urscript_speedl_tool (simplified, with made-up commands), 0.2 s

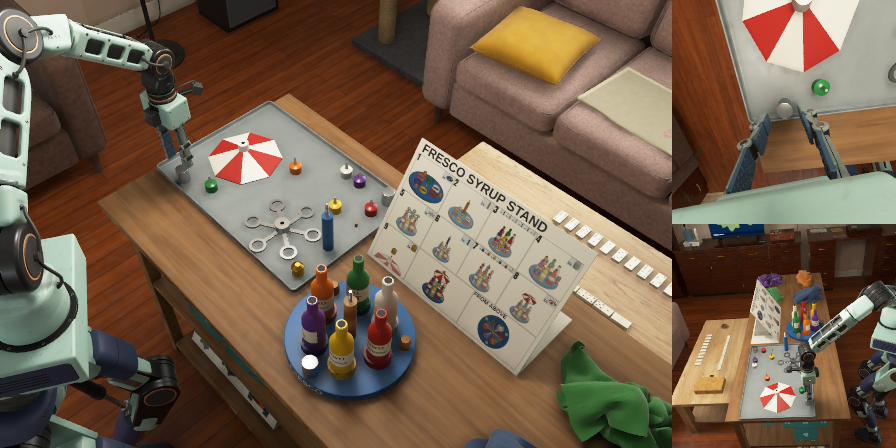R -393 1098 1162, 0 100 0, 77 0 -64, 50. Base. Camera 1184, -1 76 65, 100 1 0

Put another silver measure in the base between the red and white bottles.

speedl(in_tool([-0.004, 0.003, 0.103, 0.00, 0.00, 0.00]), a=5)
rq_move(163)
set_base([0.000, 0.000, 0.00])
